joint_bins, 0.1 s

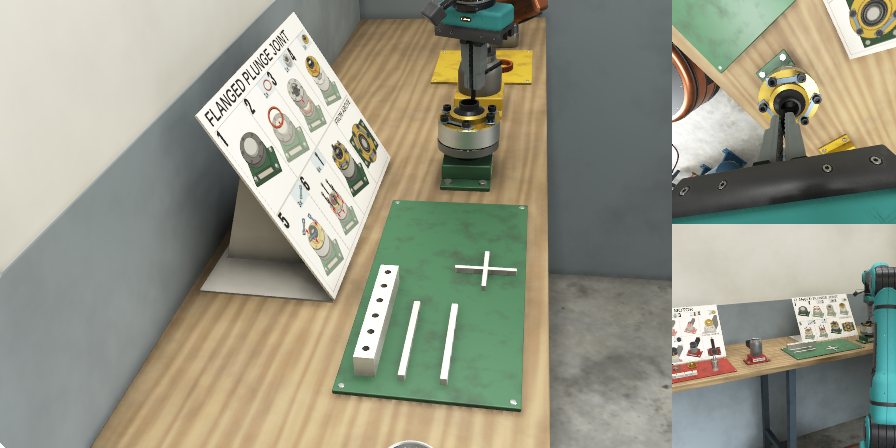R joints 42 13 83 -3 83 80, 601 -500 967, -3 -5 -100, 86 -52 0, 5. Camera 654 687 1427, 13 -85 -51, -99 -11 -8

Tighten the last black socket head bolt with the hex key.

128 127 130 127 129 157 0
